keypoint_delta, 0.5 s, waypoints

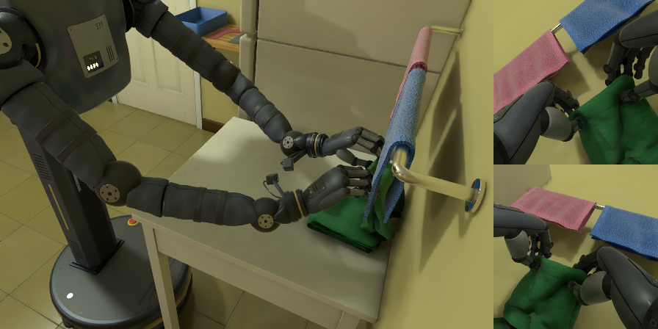R 272 471 537, 96 27 11, 27 -96 3, 4, tips 16 42 122, 22 62 125, 4 61 125, -13 57 122, -28 59 109. L 321 465 616, 81 31 -50, -26 95 16, 5, tips 16 -41 122, 21 -61 125, 4 -61 125, -13 -56 122, -28 -59 109. Base. Camera 1422, 2 61 79, 100 -4 0

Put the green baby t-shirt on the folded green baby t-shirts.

R448536522490521512491531514t500507497i499492498m500497499r500500500l500500500 L445541523498518515499528515t501492497i499507497m500504499r500500500l500500500
